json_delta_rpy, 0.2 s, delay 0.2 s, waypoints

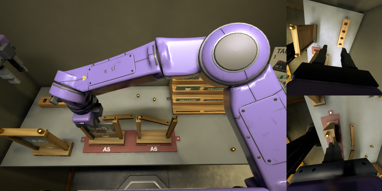R 340 170 180, 0 0 -100, 100 0 0, 5. L 472 428 301, 0 0 -100, 100 0 0, 46. Head -1 54. Camera 123 -1 655, 58 -1 -81, -2 -100 0

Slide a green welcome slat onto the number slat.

{"right": {"position": {"x": -0.4, "y": 0.3, "z": -1.7}, "rotation": {"roll": 0.0, "pitch": -0.7, "yaw": -0.5}, "grip": 0.25}, "left": {"position": {"x": -0.5, "y": 0.1, "z": 0.4}, "rotation": {"roll": 0.7, "pitch": 0.1, "yaw": 0.0}}, "head": {"pan": 0.2, "tilt": 0.0}}
